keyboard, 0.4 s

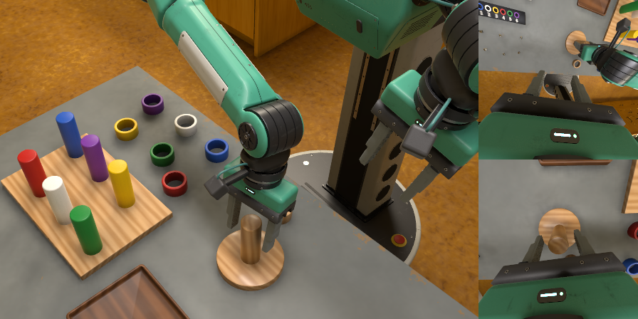R 18 699 493, -12 98 -15, -78 0 63, 63. L 184 468 417, -21 97 12, -66 -23 72, 55. Camera 791, 0 73 68, 100 0 0

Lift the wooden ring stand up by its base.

R> x39
